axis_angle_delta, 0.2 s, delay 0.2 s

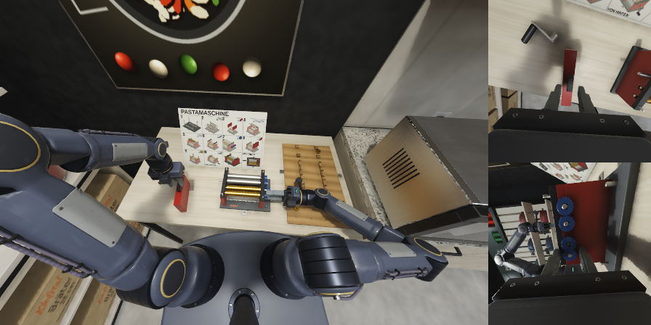R 326 -126 937, 13 99 0, 0 0 -100, 37. L 375 257 996, 0 0 -100, 2 -100 0, 32. Base. Head -3 55. Camera 44 -5 1595, 57 -3 -82, -6 -100 0

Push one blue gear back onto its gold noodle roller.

right position: 2.0 -1.0 0.0; rotation: -0.14 -0.99 0.07 0.4
left position: 0.0 0.0 0.0
base: 0.0 0.0 0.0
head: 0.1 0.0
